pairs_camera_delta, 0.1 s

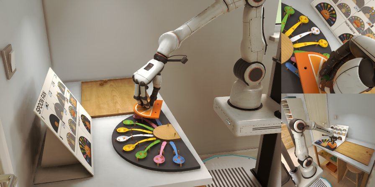R 35 44 1281, 1 91 41, -82 24 -52, 5, tips 21 52 176, 34 78 178, 9 79 178, -14 61 79, -31 60 72. Base. Camera 627, -2 -92 -39

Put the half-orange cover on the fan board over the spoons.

position x=+18 y=+20 z=-49 rotation rx=-0.8 ry=-7.2 rz=-3.5 grip=-5 thumb thumb_x=+0 thumb_y=+13 thumb_z=-4 index index_x=-2 index_y=-6 index_z=-2 middle middle_x=+0 middle_y=-7 middle_z=-3 ring ring_x=+0 ring_y=+0 ring_z=+0 little little_x=+1 little_y=+0 little_z=+0 | base forward=+0 left=+0 turn_left=+0.0
